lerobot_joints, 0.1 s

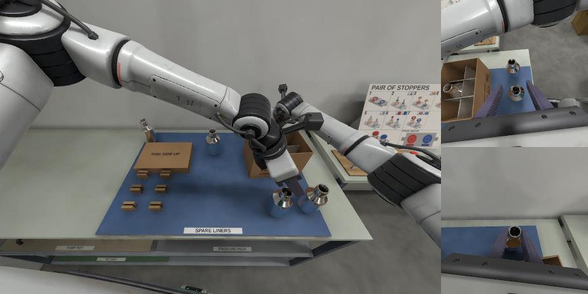R joints 73 14 -71 53 -140 59 46, 769 -144 907, 67 -2 -74, -3 -100 0, 35. L joints 112 9 -111 105 -83 34 18, 402 -153 980, 13 -56 -82, -97 -23 0, 66. Torso joints 361. Base. Head 9 45. Camera 150 12 1332, 70 11 -71, 15 -99 0
{"right_j1.pos": 72.8, "right_j2.pos": 14.4, "right_j3.pos": -71.5, "right_j4.pos": 53.5, "right_j5.pos": -140.3, "right_j6.pos": 59.1, "right_j7.pos": 45.7, "right_grip.pos": 27, "left_j1.pos": 112.2, "left_j2.pos": 9.4, "left_j3.pos": -111.3, "left_j4.pos": 104.9, "left_j5.pos": -83.2, "left_j6.pos": 34.3, "left_j7.pos": 18.5, "left_grip.pos": 51, "t1.pos": 361.1, "forward.pos": 0.0, "left.pos": 0.0, "turn_left.pos": 0.0, "pan.pos": 8.8, "tilt.pos": 45.1}

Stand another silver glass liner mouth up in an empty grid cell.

{"right_j1.pos": 75.0, "right_j2.pos": 15.1, "right_j3.pos": -70.7, "right_j4.pos": 55.2, "right_j5.pos": -139.0, "right_j6.pos": 61.9, "right_j7.pos": 45.1, "right_grip.pos": 20, "left_j1.pos": 111.4, "left_j2.pos": 8.9, "left_j3.pos": -112.5, "left_j4.pos": 105.0, "left_j5.pos": -85.1, "left_j6.pos": 33.1, "left_j7.pos": 19.7, "left_grip.pos": 51, "t1.pos": 361.1, "forward.pos": 0.0, "left.pos": 0.0, "turn_left.pos": 0.0, "pan.pos": 8.8, "tilt.pos": 45.1}
